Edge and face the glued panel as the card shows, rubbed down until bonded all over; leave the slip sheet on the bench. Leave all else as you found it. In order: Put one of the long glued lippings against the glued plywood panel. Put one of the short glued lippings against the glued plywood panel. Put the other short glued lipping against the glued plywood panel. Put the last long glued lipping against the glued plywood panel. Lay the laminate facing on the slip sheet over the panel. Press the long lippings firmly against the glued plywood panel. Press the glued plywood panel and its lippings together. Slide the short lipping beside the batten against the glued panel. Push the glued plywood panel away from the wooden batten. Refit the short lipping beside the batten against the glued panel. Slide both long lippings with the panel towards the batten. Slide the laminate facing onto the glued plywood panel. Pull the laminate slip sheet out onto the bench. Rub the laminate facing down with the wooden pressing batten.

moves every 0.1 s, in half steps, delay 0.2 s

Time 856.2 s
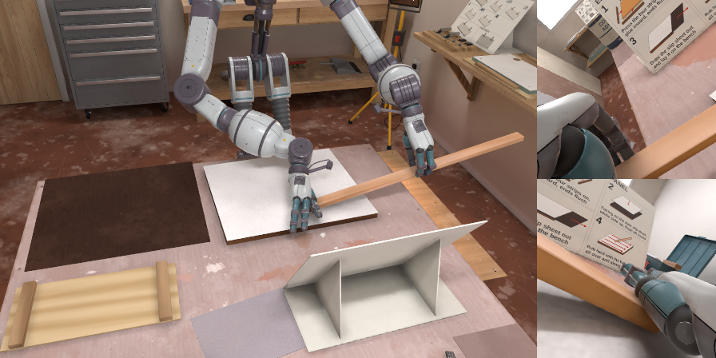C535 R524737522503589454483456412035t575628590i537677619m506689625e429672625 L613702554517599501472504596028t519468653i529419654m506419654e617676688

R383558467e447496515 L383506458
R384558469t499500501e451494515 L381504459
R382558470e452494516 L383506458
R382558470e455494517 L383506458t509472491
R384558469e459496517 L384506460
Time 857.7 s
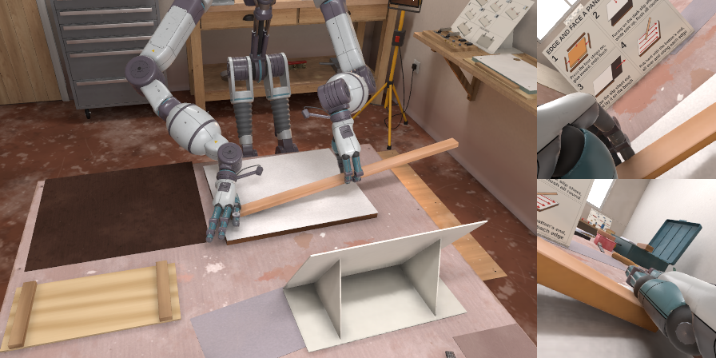C535 R482737517504589455481457412033t567630591i537677619m506689625e398662630 L571702549517599501473504596028t522468653i530419654m506419654e597681677

R607556538t506497501e593552500 L604502526e558494546
R604556538t506497501e598550500 L602502525e558492546
R604558538t507497501e601550503 L600504526e556492545
R608558537e604546504 L602504525e553490544
R608558537t506497501e608544506 L604506526e551486545
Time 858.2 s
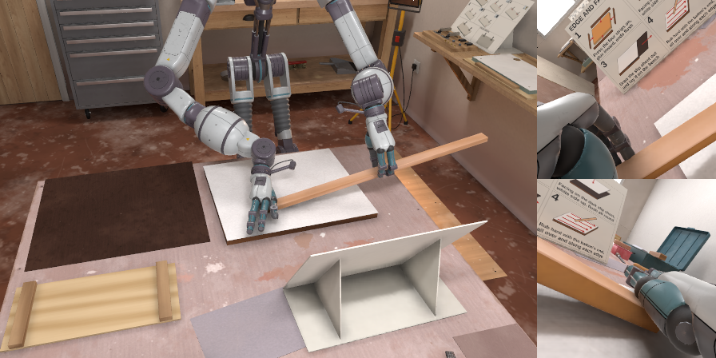C535 R510737525505589455481456412034t571629591i537677619m506689625e415670628 L599702558517599501473504596028t522468653i530419654m506419654e614679689

R607558538t505497501e611540509 L604504524e550484543
R606558537e614536510 L602502525e548482543
R606558537t504498501e617534510 L602504525e548482543
R607558538t504498500e620530513 L604504524
R607558538e624524516 L604504524
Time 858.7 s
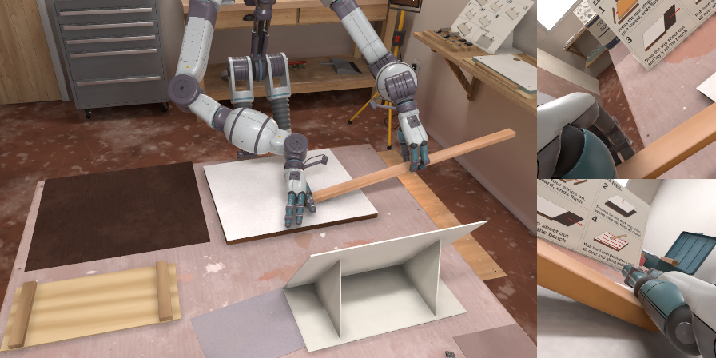C535 R538737534506589455481457412035t573628592i537677619m506689625e436676628 L627702567517599501473504596028t522468653i530419654m506419654e627675702

R608558537e626512510 L604504524
R608558537e628506511 L602504525
R607558538t505498500e630508519 L602504525
R602558538e630506526 L598502522500498500500
R585558532 L579506517
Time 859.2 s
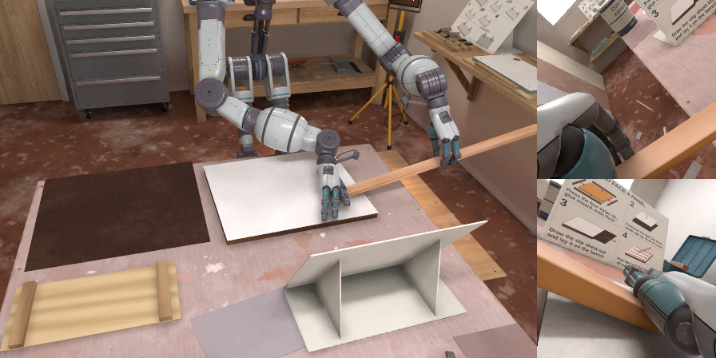C535 R563737541506589455481457412034t571629591i537677619m506689625e460677628 L652702574517599501473504596028t522468653i530419654m506419654e638668712

R560558523 L555504509
R531558515t505498501 L525506500
Rt506497501 L506504494
Rt506497501
hold
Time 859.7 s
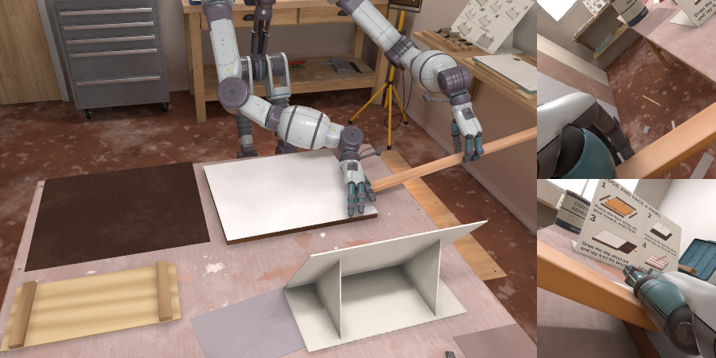C535 R578737546506589455481457412034t572629591i537677619m506689625e473677631 L668702579517599501472504596028t522468653i530419654m506419654e642665716

L499506494
R499558514 L496506500
R494558523 L490506510
R486558537 L482506521
R473558544t504498500 L469504523
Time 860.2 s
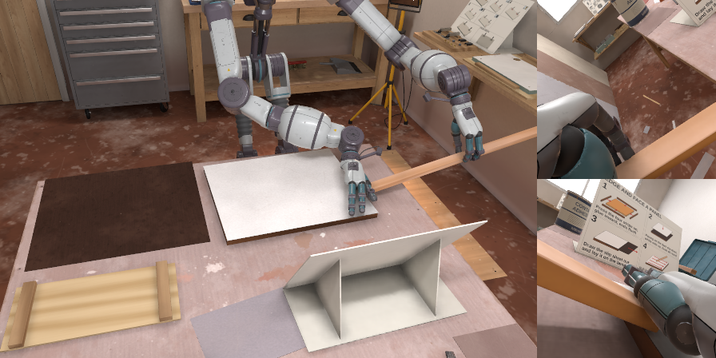C535 R578737547506589456481457412035t573628591i537677619m506689625e472677631 L668702580517599501472504596028t522468653i530419654m506419654e642665718

R444558527e468518512 L440504507
R418558503e445512502 L415504484
R398558484e430510501 L392506467t503472491i500518494
R388558473e426506501 L382506457
R386558468e424502502 L381506455
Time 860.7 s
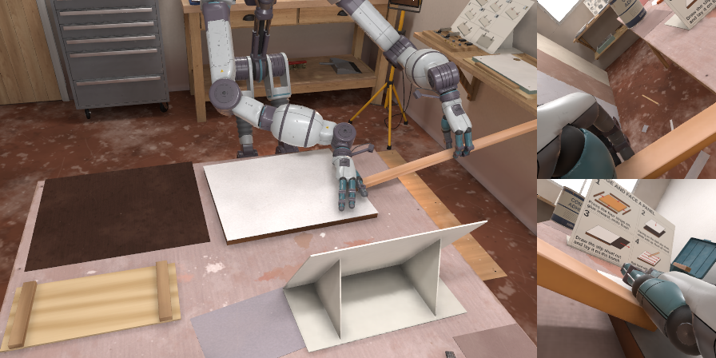C535 R567737551504589455481457412035t575628590i537677619m507689625e457679631 L657702584517598501471504596028t520468653i529419654m506419654e640669720

R386558468t502498501e424500502 L382508457
R386558468e427498503 L381508459
R386558468t501499501e429496506 L380506457
R386558468t500500501e432492509 L380504457t508472492m500509497
R386558468t499500501e435492510 L380504457
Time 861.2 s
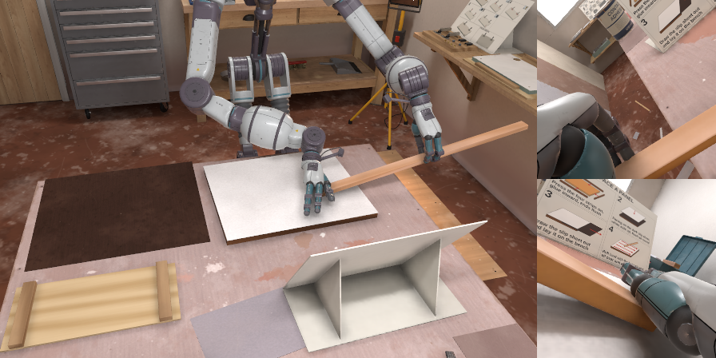C535 R536737542504589454481456412036t576627590i537677619m506689625e432676629 L626702574517599501471504596028t517468652i529420654m506419654e628676708

R384558469t500499502e436490512 L380504457
R384558469t498499502e439490512 L381508459
R384558469t498500502e442488515 L382504457
R384556469t497500501e445488516 L380504457t509472491
R384556469t497501501e449488518 L381504459
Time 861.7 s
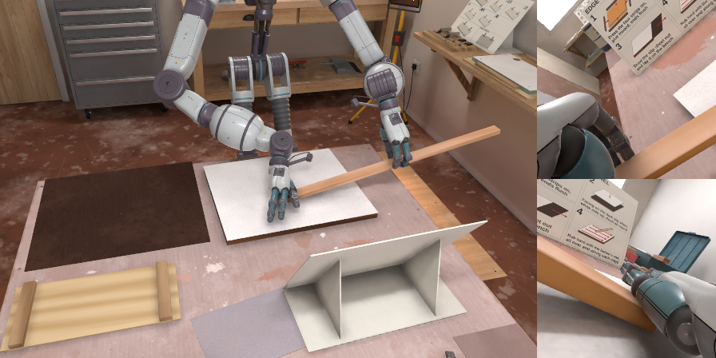C535 R511737534504589454481456412035t575627590i537677619m506689625e410669630 L600702566517599501471504596028t517468653i530420654m505419654e614681695

R384556469t496501501e453488518 L381506459
R384556469t494502501e455488517 L381502459
R384556469t495501501e458490518 L382504461
R389556475t494501501e463492520 L388504464
R400556483t495501501e470496520 L400502474e454496461
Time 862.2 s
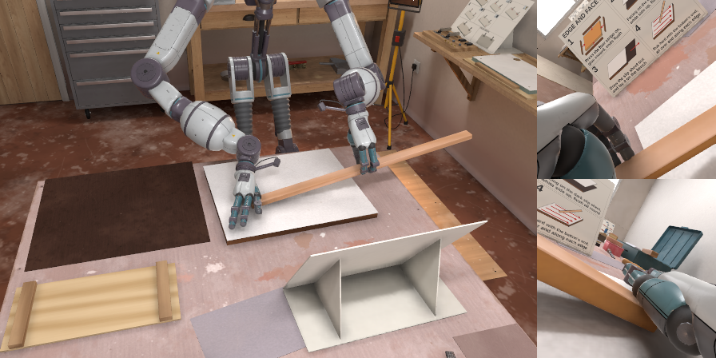C535 R480737525503589454482455412033t571629590i537677619m506689625e392660632 L570702557517599501472504596028t518468653i530420654m505419654e598684681

R426556506t495501501 L424502498t509472491e479498482
R455554526 L455502517
R494554540 L493504529
R528554544 L526502532
R566554547t499500502e548550506 L564500531
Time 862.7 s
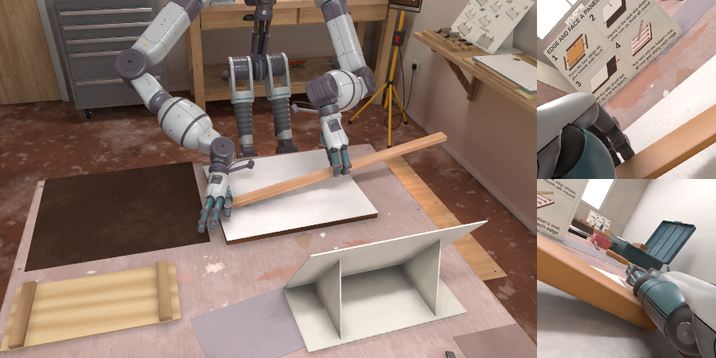C535 R466737525502589455482456412032t566631590i537677619m506689625e383656636 L555702558517599501472504596028t519468653i530419654m506419654e593684679

R592554541e571558496 L592500528
R607554538e585566493 L606502525
R606556537t501498501e590566495 L606504525
R605556535e595564495 L604502526
R605556535t503498501e600562496 L603500527
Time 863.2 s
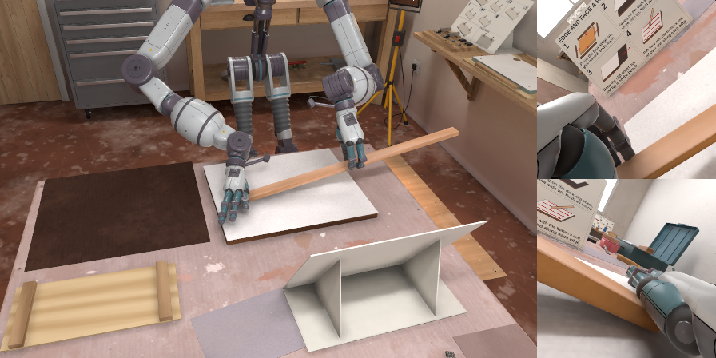C535 R487737535504589455482456412032t566631591i537677619m506689625e394664634 L575702567517599501473504596028t522468653i530419654m506419654e608684692

R606556537t506497501e604560499 L601504528
R606556537e606556500 L604500524
R606556537e610552502 L604502524
R607556538t505498501e613548503 L602504525
R607556538t505499500e616546506 L602502525t504472491m501509496
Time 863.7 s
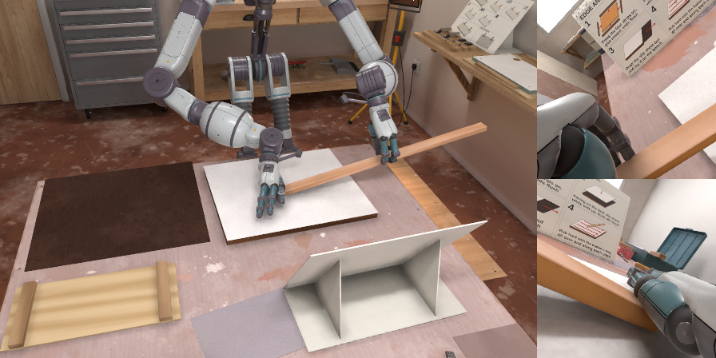C535 R517737544505589455481457412033t564630592i537677619m506689625e414673632 L606702576517599501472504596028t522468653i530419654m506419654e624679707

R607556538t504499500e617542508 L603506527
R607556538e621538510 L604502524
R607556536t503499500e622534512 L604502524
R606558537e626530515 L602502525
R607558538e628524518 L603504527
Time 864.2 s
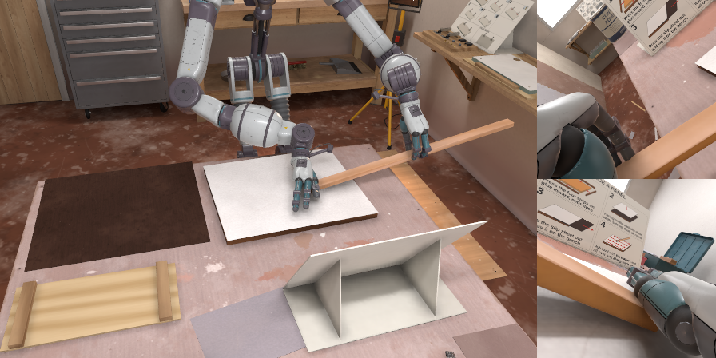C535 R544737552506589455481457412032t565630591i537677619m506689625e437680632 L634702585517599501472504596028t522468653i530419654m506419654e637672720

R607558538e629520522 L602504525
R603558536e629514524 L599504524
R581558529e611510525 L579504517
R557558522t505498500e589508523 L555502509
R530558514 L528504501
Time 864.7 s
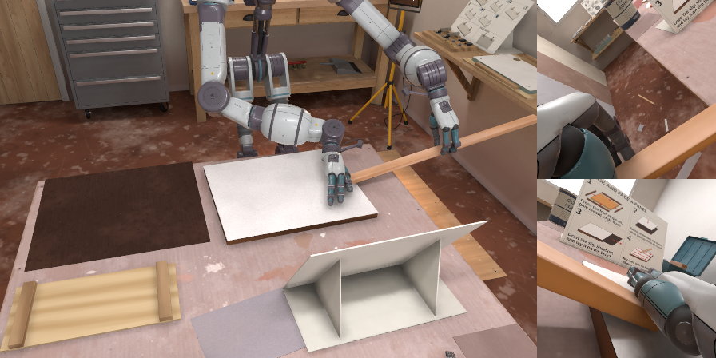C535 R569737560507589456481457412032t564631591i537677619m507689625e460682634 L658702592517599501472504596028t521468653i530419654m506419654e646663730

Lt503472491
Rt505498501
hold
R501558506 L498504496
R498558513 L495504503
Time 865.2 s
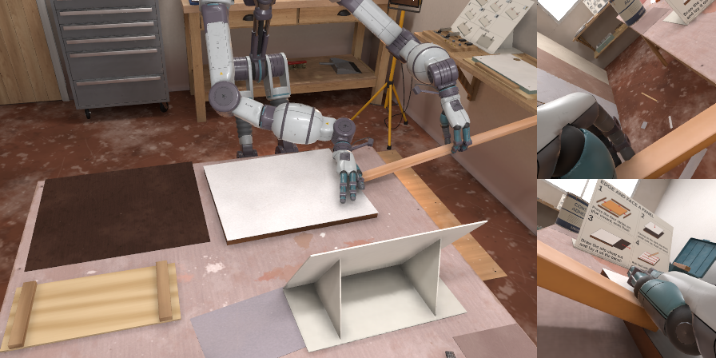C535 R574737562506589455481457412032t565631591i537677619m506689625e464682635 L663702594517599501472504596028t521468653i530419654m506419654e647662732

R493558522 L491504509
R485556535 L484504520
R472556542 L470504525
R444556527e471514513 L441502509
R418556503e446508504 L414502487
